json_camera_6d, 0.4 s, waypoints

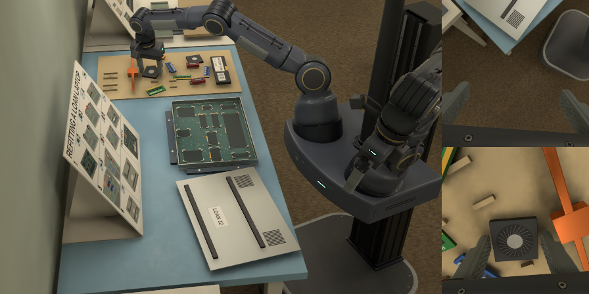R -253 -280 2192, 5 65 76, -97 -15 19, 61. L 298 54 1249, -23 65 72, 65 -45 61, 110. Base. Camera 1907, 1 -80 -60
{"right": {"position": [-0.253, -0.280, 2.192], "rotation": [-0.239, 0.746, -0.622, -0.970, -0.153, 0.190], "gripper": 0.061}, "left": {"position": [0.298, 0.054, 1.249], "rotation": [-0.724, -0.612, 0.319, 0.650, -0.449, 0.612], "gripper": 0.110}, "base": [0.000, 0.000, 0.000]}

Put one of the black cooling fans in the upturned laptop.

{"right": {"position": [-0.253, -0.280, 2.192], "rotation": [-0.238, 0.746, -0.622, -0.970, -0.151, 0.191], "gripper": 0.044}, "left": {"position": [0.298, 0.054, 1.249], "rotation": [-0.724, -0.612, 0.319, 0.651, -0.450, 0.612], "gripper": 0.110}, "base": [0.000, 0.000, 0.000]}
